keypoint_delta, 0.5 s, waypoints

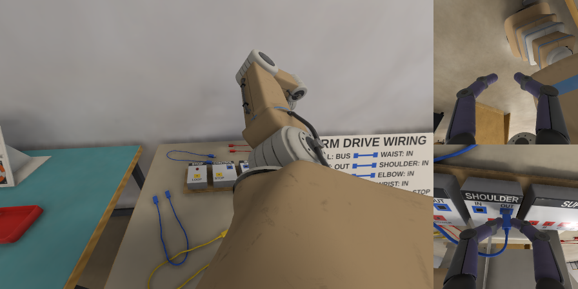R 299 438 459, 10 89 -45, 99 -3 16, 9, tips 0 -11 145, 0 14 146. L -284 262 -244, 19 98 -12, 67 -4 74, 28, tips 0 23 146, 0 -22 147. Base. Head -65 38. Camera 1346, 0 62 79, 100 0 0

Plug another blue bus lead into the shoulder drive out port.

R500503500508501502491502499t500529482i500453465 L500500500503500503497500497t500501500i500500500 B500500500
